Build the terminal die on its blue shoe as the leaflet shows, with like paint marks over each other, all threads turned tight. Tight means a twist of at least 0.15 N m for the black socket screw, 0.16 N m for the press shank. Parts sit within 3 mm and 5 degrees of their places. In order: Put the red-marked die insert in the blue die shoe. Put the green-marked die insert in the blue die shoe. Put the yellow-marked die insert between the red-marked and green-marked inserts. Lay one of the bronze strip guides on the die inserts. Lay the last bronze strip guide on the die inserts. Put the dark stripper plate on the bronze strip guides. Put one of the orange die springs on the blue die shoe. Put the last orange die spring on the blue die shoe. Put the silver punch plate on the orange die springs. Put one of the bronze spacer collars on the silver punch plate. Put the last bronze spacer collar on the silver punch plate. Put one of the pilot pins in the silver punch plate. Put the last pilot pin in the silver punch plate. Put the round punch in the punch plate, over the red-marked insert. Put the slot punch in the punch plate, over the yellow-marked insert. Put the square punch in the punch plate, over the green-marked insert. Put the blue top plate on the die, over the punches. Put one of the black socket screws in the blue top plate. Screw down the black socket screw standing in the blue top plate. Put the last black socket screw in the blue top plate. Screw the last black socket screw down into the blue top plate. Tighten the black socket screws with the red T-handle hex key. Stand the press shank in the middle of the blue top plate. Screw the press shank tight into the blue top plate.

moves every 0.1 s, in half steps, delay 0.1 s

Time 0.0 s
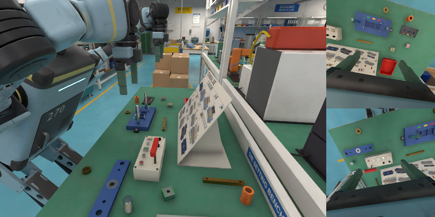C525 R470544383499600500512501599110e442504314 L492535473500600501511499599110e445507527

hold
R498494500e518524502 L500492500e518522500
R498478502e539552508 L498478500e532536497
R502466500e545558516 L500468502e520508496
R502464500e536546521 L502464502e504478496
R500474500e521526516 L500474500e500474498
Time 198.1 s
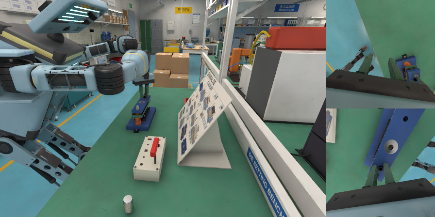C525 R471586471500600500414500449019e450539397 L447574519500600500580500440045e404526583

R500500500500452500500
R500500500500402500500
R500500500500384498500
R500500500500382498500
R500500500500382498500
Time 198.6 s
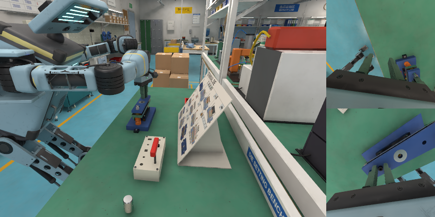C525 R471587471500600500476500403019e450539397 L447574519500600500580500440045e404526583

R500500500500382498500
R500500500500382498500
R500500500500380498500
R500500500500380498500
R500500500500382498500
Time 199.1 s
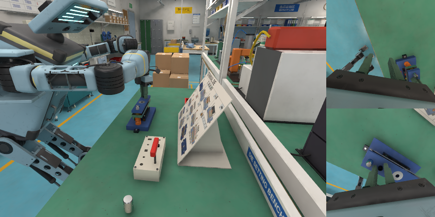C525 R471587471500600500569500428019e450539397 L447574519500600500580500440045e404526583

R500500500500382498500
R500500500500384500500
R500500500498382500500
R500500500500382498500
R500500500500382498500
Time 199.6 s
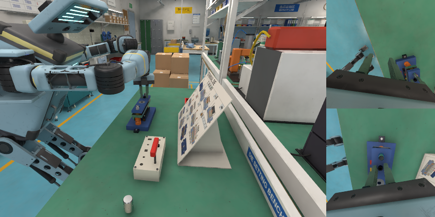C525 R471587471500600500592500539019e450539397 L447574519500600500580500440045e404526583

R502500498500382498500
R500500500500380498500
R500500500500382500500
R500500500500382500500e500492498
R500500500500382498500
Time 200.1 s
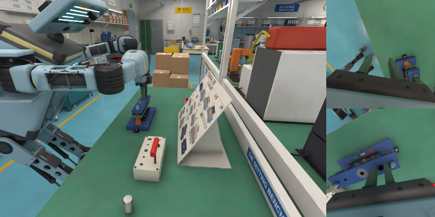C525 R471587471499600501517500599019e450539397 L447574519500600500580500440045e404526583

R500500500500382498500
R500500500500382498500
R500500500500382498500
R500500500500398498488
R500500500500480500500
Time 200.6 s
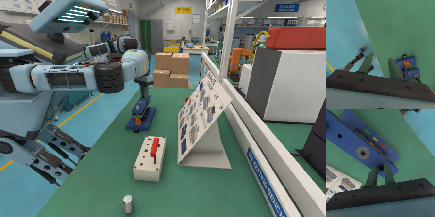C525 R471587471500600501420499560019e450538397 L447574519500600500580500440045e404526583

R500500500500568500500
R502500500498612500500
R502500500500620502500
R502500500500620502500
R502500500500620502500
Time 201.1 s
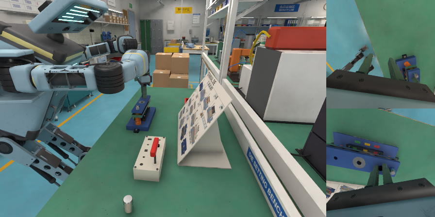C525 R471587471500600500487500599012e450538397 L447574519500600500580500440045e404526583

R502500498500620502500e500494496
R502500498500620500500
R502500498500620500500
R502500498500622500500
R502500498500620502500
